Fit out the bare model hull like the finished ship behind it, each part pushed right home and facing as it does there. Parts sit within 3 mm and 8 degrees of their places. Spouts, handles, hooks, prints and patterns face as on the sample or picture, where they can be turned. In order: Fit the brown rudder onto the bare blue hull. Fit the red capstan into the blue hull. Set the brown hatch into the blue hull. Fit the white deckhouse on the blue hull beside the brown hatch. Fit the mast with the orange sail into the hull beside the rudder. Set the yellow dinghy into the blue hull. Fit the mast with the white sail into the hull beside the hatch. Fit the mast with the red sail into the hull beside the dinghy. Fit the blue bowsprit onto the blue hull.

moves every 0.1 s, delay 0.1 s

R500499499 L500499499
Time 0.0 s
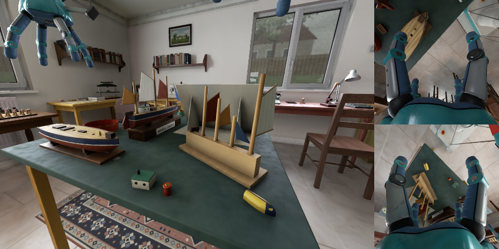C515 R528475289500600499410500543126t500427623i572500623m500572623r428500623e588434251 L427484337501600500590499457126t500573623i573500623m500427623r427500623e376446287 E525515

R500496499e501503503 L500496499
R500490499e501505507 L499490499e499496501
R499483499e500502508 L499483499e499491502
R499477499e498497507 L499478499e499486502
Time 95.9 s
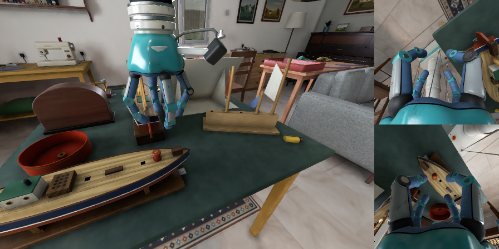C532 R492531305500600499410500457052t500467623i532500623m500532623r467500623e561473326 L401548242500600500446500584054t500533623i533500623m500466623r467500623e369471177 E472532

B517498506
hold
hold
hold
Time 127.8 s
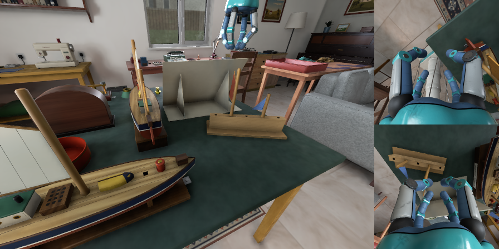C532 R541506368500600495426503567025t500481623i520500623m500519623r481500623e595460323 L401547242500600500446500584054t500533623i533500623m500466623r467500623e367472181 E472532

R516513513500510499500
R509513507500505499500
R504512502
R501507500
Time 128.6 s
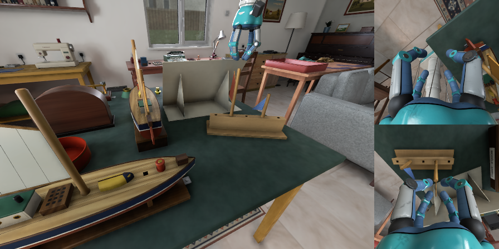C532 R548514375500600495437504578025t500481623i520500623m500519623r481500623e596463323 L401547242500600500446500584054t500533623i533500623m500466623r467500623e367472181 E472532

R501515498499500500500
R501521498
R501522498
R501519498
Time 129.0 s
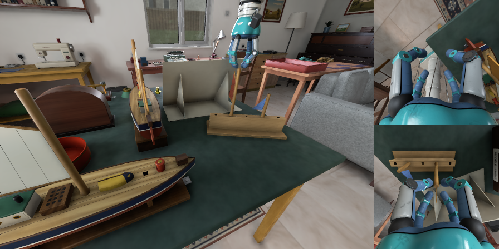C532 R548521374500600494437505578025t500481623i520500623m500519623r481500623e596466323 L401547242500600500446500584054t500533623i533500623m500466623r467500623e367472181 E472532

R501513498
R500506499
hold
hold
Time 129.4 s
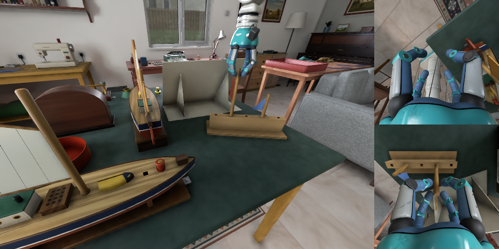C532 R548526374500600494437505578025t500481623i520500623m500519623r481500623e597469323 L401547242500600500446500584054t500533623i533500623m500466623r467500623e367472181 E472532

hold
Rt500504500i495500500m500495500r505500500
hold
Rt500504500i495500500m500495500r505500500
Rt500504500i495500500m500495500r505500500
Rt500504500i495500500m500495500r505500500
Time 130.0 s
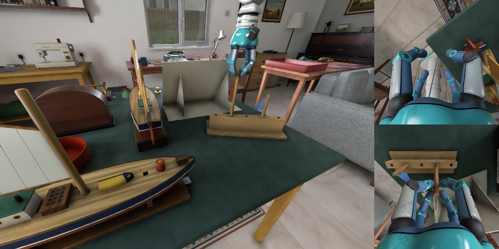C532 R548526374500600494437505578017t500484623i515500623m500515623r485500623e597469323 L401547242500600500446500584054t500533623i533500623m500466623r467500623e367472181 E472532

Rt500504501i495500500m500495500r506500500
Rt500504501i494500500m500495500r506500500
Rt500505500i499500500r501500500
Rt500507496i489500494m500489494r512500494
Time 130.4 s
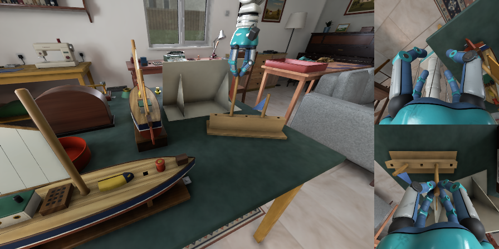C532 R548526374500600494437505578009t500489624i512500624m500511624r489500624e597469323 L401547242500600500446500584054t500533623i533500623m500466623r467500623e367472181 E472532

Rt500519486i471500478m500472478r529500477
Rt500528475i461500461m500461460r540500460
Rt500530474i460500457m500460457r540500456
Rt500529475m500461458
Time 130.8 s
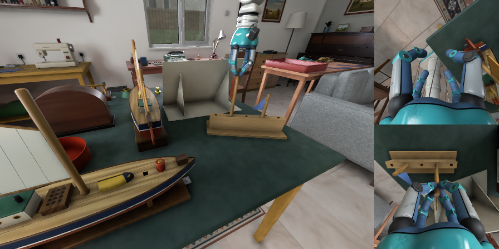C532 R548526374500600494437505578005t500491622i510500623m500509623r492500623e597469323 L401547242500600500446500584054t500533623i533500623m500466623r467500623e367472181 E472532

Rt500528475i461500459r539500457
Rr539500458
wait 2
R501492499
R501484500
R500478499
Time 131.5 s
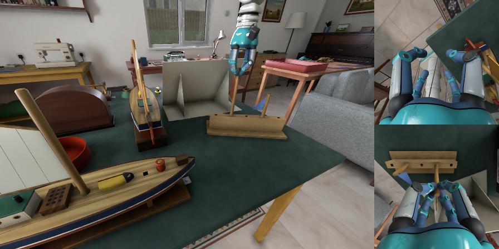C532 R548525374500600494437505578004t500491622i509500622m500509622r492500623e597468323 L401547242500600500446500584054t500533623i533500623m500466623r467500623e367472181 E472532

R500477497500499501500
R498482490500495501500
R496487481500490500500e509489495
R495491472501486500500e514491493
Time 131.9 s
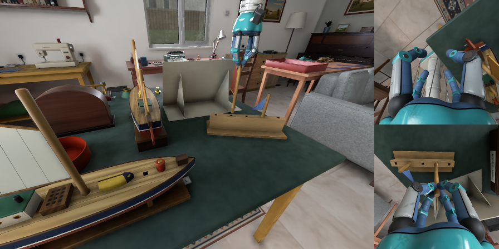C532 R548517372499600494434504575004t500491622i509500622m500509622r492500623e598465323 L401547242500600500446500584054t500533623i533500623m500466623r467500623e367472181 E472532

R493493466501483501500e516495492
R492494464500482501500e513495493
R492494464500482501500
R492494463500482501500
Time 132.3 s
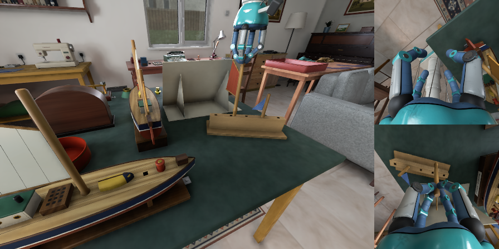C532 R545514359500600495418503557004t500491622i509500622m500509622r492500623e604462320 L401547242500600500446500584054t500533623i533500623m500466623r467500623e367472181 E472532

R492494463500482501500
R492493465501482501500
R490493466501483501500
R488494468500483501500
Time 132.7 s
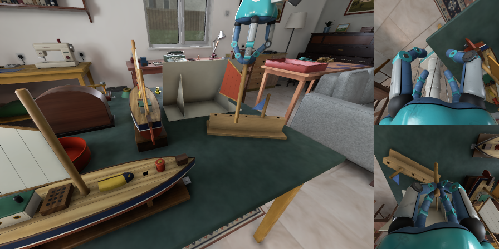C532 R541512343500600496405501533004t500491622i509500622m500509622r492500623e608460317 L401547242500600500446500584054t500533623i533500623m500466623r467500623e367472181 E472532

R486494469500482501500
R484494471500482500500
R483493473500483500500
R481493474500482501500
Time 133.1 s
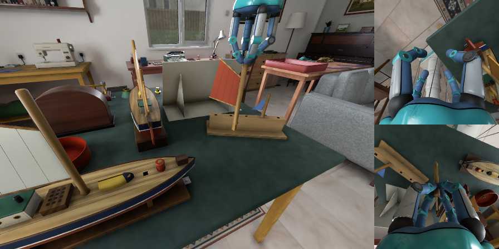C532 R535510329500600496400500506004t500491622i509500622m500509622r492500623e606459318 L401547242500600500446500584054t500533623i533500623m500466623r467500623e367472181 E472532

R479494475501482501500
R477494477501483501500
R475493479500483501500e474498510
R473493481500482500500
